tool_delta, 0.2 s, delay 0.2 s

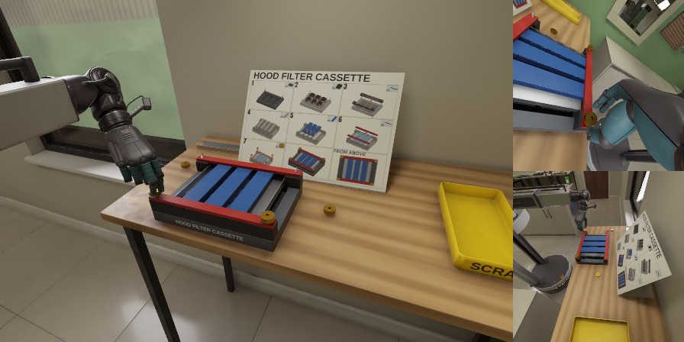R -255 325 527, 1 100 1, 66 0 -75, 36, tips 15 22 122, 24 72 123, 6 73 123, -9 31 78, -18 32 70. Base. Camera 425, -3 50 86, 100 6 0

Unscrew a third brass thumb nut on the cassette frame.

R501500515500500500484t500508500i500493500m500493500r500500499l500500500 B500500500
